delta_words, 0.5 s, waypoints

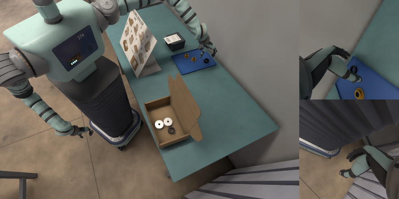R -469 977 281, -14 96 -26, 82 26 50, 39, tips 13 13 105, 18 65 106, 4 65 106. L 365 695 732, -1 100 0, -100 -1 -7, 70, tips 13 2 105, 18 -81 106, 3 -80 106. Base. Camera 1589, -2 87 50, 100 3 0

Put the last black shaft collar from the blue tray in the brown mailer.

R right 0 open 1t500500500i500499500 L right 38 down 37 away 58 ccw 11 open 1t500500500i500500500m500500500 B500500500
